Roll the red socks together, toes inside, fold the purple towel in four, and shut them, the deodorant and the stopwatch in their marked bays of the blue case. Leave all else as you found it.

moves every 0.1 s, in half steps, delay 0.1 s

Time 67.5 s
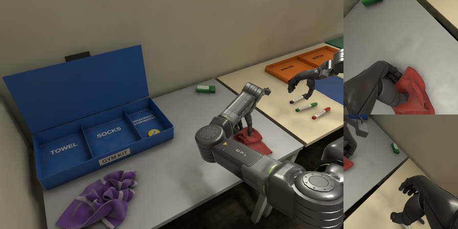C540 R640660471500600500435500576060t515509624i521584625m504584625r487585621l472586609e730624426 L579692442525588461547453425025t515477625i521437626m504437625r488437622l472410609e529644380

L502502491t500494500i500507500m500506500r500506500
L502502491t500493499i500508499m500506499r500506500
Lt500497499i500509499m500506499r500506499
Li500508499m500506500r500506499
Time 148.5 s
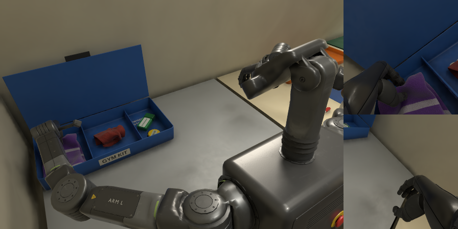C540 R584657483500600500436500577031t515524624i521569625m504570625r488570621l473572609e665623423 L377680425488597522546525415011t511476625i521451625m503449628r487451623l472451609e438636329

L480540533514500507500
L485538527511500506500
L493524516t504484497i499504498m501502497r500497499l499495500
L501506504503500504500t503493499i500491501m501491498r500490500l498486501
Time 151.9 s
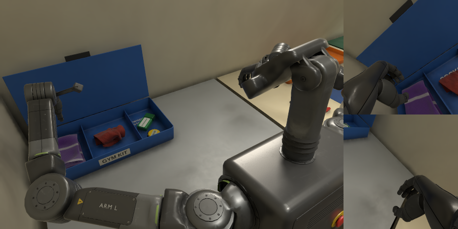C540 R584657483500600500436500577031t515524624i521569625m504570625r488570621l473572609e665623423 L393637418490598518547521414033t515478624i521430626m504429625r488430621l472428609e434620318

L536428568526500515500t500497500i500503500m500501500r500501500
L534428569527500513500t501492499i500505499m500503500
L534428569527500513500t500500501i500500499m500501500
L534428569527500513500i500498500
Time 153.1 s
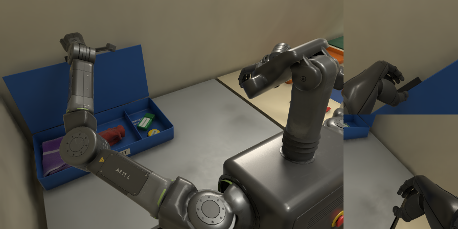C540 R584657483500600500436500577031t515524624i521569625m504570625r488570621l473572609e665623423 L407601464468574559535567435028t515475625i521432625m504432625r488431621l472429609e445612346

hold
L497500495
hold
hold
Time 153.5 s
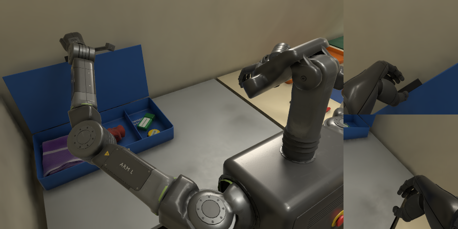C540 R584657483500600500436500577031t515524624i521569625m504570625r488570621l473572609e665623423 L406601467467573560535568436028t515475625i521432625m504432625r488431621l472429609e448611351

hold
hold
L500500498
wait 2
L499498496
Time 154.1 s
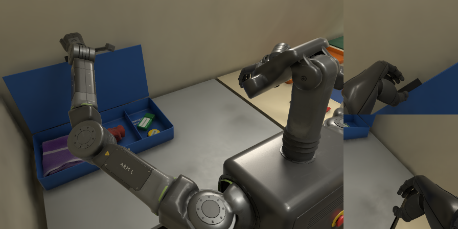C540 R584657483500600500436500577031t515524624i521569625m504570625r488570621l473572609e665623423 L405602467467573560535568436028t515475625i521432625m504432625r488431621l472429609e448611351

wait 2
L492506512
L485516526
L487526525
L493532514
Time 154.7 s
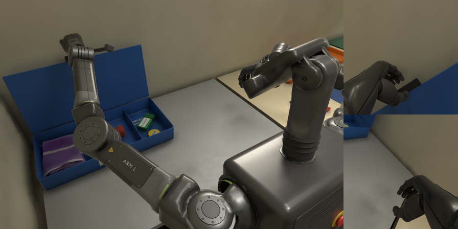C540 R584657483500600500436500577031t515524624i521569625m504570625r488570621l473572609e665623423 L403604470467573560535568436028t515475625i521432625m504432625r488431621l472429609e450611354

L496536503
L498534498
L497522496
L499508496
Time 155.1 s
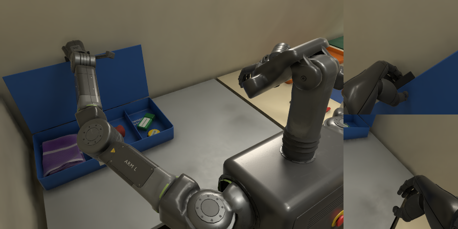C540 R584657483500600500436500577031t515524624i521569625m504570625r488570621l473572609e665623423 L403611472467573560535569436028t515475625i521432625m504432625r488431621l472428609e451614356

hold
hold
hold
L509498482t500497499l500501500
L517496464t501493499i500503500m500501500
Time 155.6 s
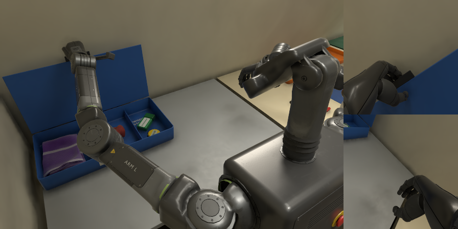C540 R584657483500600500436500577031t515524624i521569625m504570625r488570621l473572609e665623423 L403611472467573560535569436028t515475625i521431625m504432625r488431621l472428609e451615356

L527496443t501489498i500505499m500502500r500501500
L535496430t501489497i500506498m500503499e454518426
L539500421498502498500t499504501i500501500m500501500r500502500l500504500
L542506416498500498500
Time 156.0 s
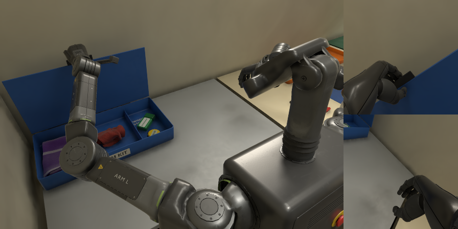C540 R584657483500600500436500577031t515524624i521569625m504570625r488570621l473572609e665623423 L409611460467573560535569436013t516463622i521436624m504434625r488432621l472428609e443619344

L548512413498494498500l500504500
L549520411500488498500l500502500
L551528410500482498500l501500500e481520435
L549534411500476498500l500499500e487516444
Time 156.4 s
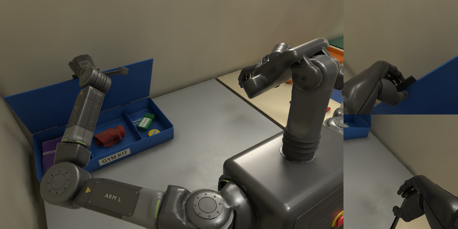C540 R584657483500600500436500577031t515524624i521569625m504570625r488570621l473572609e665623423 L418614443464573558539568438024t515473625i521434625m504433625r488433621l472432609e437624328

L548542415498474498500
L547548417498474498500
L545560422498474500500t501499499
L543566428500476500500
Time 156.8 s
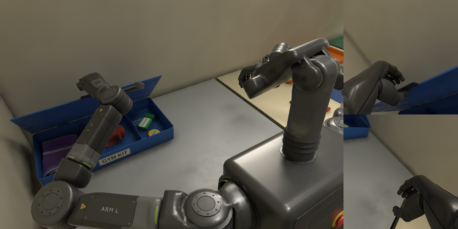C540 R584657483500600500436500577031t515524624i521569625m504570625r488570621l473572609e665623423 L427624426455574550550567445025t514474625i521434625m504433625r488433621l472431609e435628318

L538574433500482500500e498524472
L532580438500488500500t501497500e499524465
L528582445e503530465
L525580454500496502500e503530467
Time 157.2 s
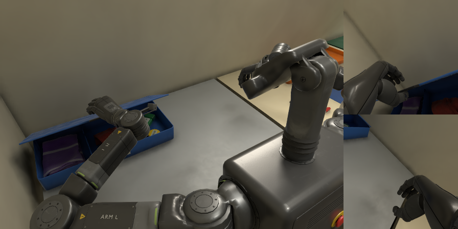C540 R584657483500600500436500577031t515524624i521569625m504570625r488570621l473572609e665624423 L435640413449573545555568452026t515474625i521434625m504433625r488433621l472431609e434633311

L521584461500498502500t500497499e505528473
L518586466502498502500t500497499e507532476
L513582473502498502500t500497499e509532482
L512578479e510532490
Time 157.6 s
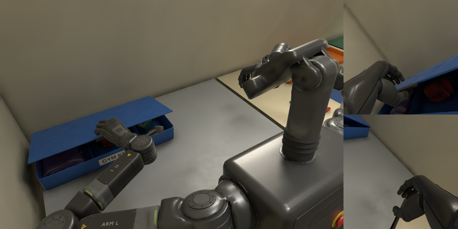C540 R584657483500600500436500577031t515524624i521569625m504570625r488570621l473572609e665623423 L439658406447572545555569453024t516473624i521434625m504433625r488433621l472431609e435640305

L509570486500498502500e507526496
L506562491t500499500i500502500m500502500r500502500l500502500
L503552493t500496500m500501500r500506500l500505500
L503548493500498500500t500490498i500505499m500502500l500505500
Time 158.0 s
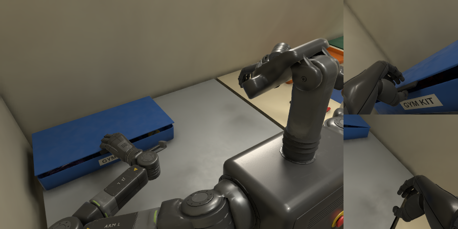C540 R584657483500600500436500577031t515524624i521569625m504570625r488570621l473572609e665623423 L440672403446571545555570454023t515473624i521435625m504434625r488434621l472432609e437645303

L501538496t501484496i500508498m500504499r500499500l500499500
L502530498500500502500t500502500i500499500m500501500r500497500l500498500
L500524498t499507502
L500514498500500498500t499508502
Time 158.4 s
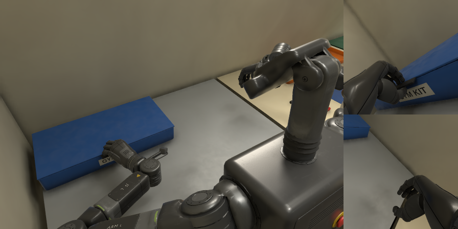C540 R584657483500600500436500577031t515524624i521569625m504570625r488570621l473572609e665623423 L440679403444570545554572456016t515466623i521436625m504434625r488435622l472434609e438649303

Lt500503501m500503500
Lm500504500
Li501501500m500505500
Li501502500m500506500
hold
L499506494495500497500t500505500i500496500m500501499r500495500l500495500
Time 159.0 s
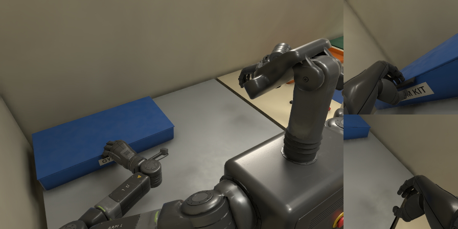C540 R584657483500600500436500577031t515524624i521569625m504570625r488570621l473572609e665623423 L441679403444569546554572456022t515471625i522435626m504433626r488435622l472434609e439650303

L505496485493500493500m500500499
L513480473489500486500i499495500m500500499r500496500l500495500
L521464463486502480500t500508500i499492500m500495499r500493500l500492500
L524448467481502475500t500508500m500491500r500492500l500492500e485454487
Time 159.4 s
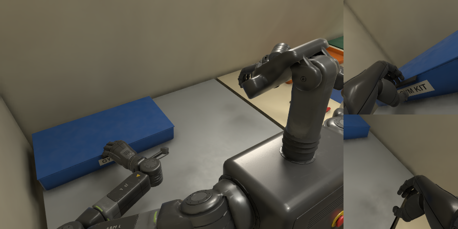C540 R584657483500600500436500577031t515524624i521569625m504570625r488570621l473572609e665623423 L443677399449575542558566452030t515476625i521429626m504432625r487430622l473428609e438648302

L523436483476502472500i500495500r500494500e485450505
L522426498473504469500
L520424500473504469500
L518440498479504476500
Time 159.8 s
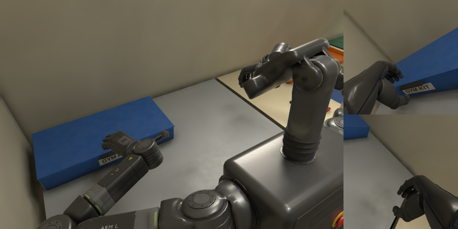C540 R584657483500600500436500577031t515524624i521569625m504570625r488570621l473572609e665623423 L448665396466590529568544442045t515483625i521423626m504424625r487423622l473421609e435639302

L510466498
hold
L500498498500500498500
hold
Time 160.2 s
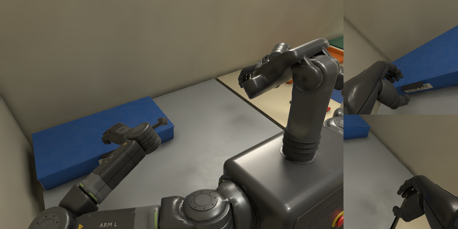C540 R584657483500600500436500577031t515524624i521569625m504570625r488570621l473572609e665623423 L450659396474594523570535438045t515483625i521423626m504423625r487423622l473421609e434635305

L500500498500500500500
hold
hold
hold
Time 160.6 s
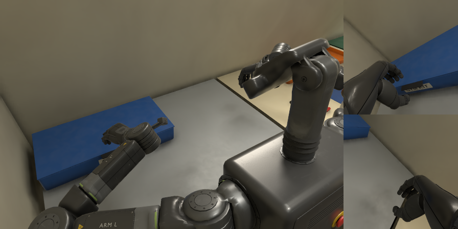C540 R584657483500600500436500577031t515524624i521569625m504570625r488570621l473572609e665623423 L450659396474594522570534438045t515483625i521423626m504423625r487423622l473421609e434635305

hold
hold
hold
hold
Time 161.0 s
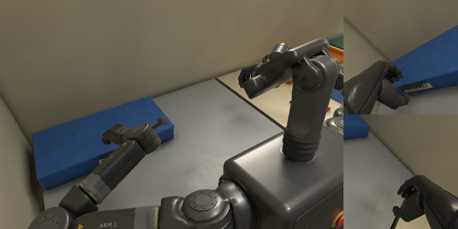C540 R584657483500600500436500577031t515524624i521569625m504570625r488570621l473572609e665623423 L450659396474594522570534438045t515483625i521423626m504423625r487423622l473421609e434635305

hold
hold
hold
hold
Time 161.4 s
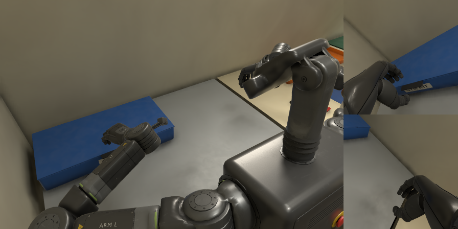C540 R584657483500600500436500577031t515524624i521569625m504570625r488570621l473572609e665623423 L450659396474594522570534438045t515483625i521423626m504423625r487423622l473421609e434635305

done
